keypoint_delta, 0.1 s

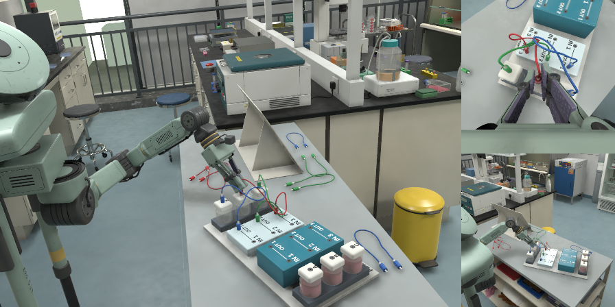R -21 617 1146, 51 77 -38, -60 0 -80, 11. Base. Camera 750, -3 41 91, 100 8 0

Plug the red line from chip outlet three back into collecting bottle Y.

R500511502495500496501500504
